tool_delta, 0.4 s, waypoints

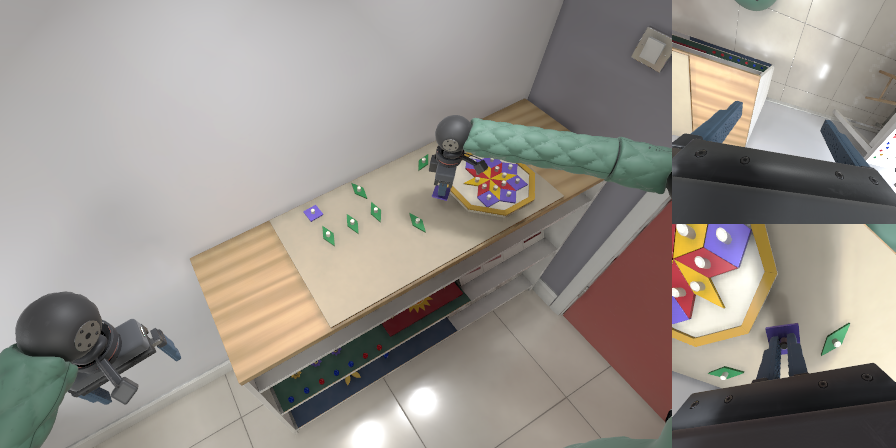R 230 914 748, 0 100 0, -31 0 -95, 11. L -376 666 185, 0 100 0, -83 0 -55, 110. Base. Camera 990, -6 82 57, 100 8 0

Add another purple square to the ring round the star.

R575444510500500488489 L500499500500500500500 B500500500
